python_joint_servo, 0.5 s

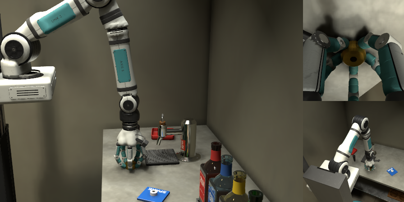R joints 14 51 120 1 8 -167, 446 -96 16, 0 0 -100, -88 48 0, 36, tips 0 -26 145, 24 -7 146, 15 21 146, -15 21 145, -24 -8 145. Torso joints 786. Camera 264 -1392 623, 19 95 -26, 98 -20 0
arm.servo_j([0.247, 0.896, 2.102, 0.017, 0.142, -2.909])
arm.gripper.move(0.036)
arm.move_thumb(0.000, -0.026, 0.145)
arm.move_index(0.024, -0.007, 0.146)
arm.move_middle(0.015, 0.021, 0.146)
arm.move_ring(-0.015, 0.021, 0.145)
arm.move_little(-0.024, -0.008, 0.145)
torso.move(0.786)

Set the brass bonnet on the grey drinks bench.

arm.servo_j([0.251, 0.891, 2.105, 0.035, 0.145, -2.919])
arm.gripper.move(0.039)
arm.move_thumb(0.000, -0.028, 0.145)
arm.move_index(0.025, -0.008, 0.145)
arm.move_middle(0.016, 0.022, 0.146)
arm.move_ring(-0.017, 0.023, 0.145)
arm.move_little(-0.026, -0.008, 0.145)
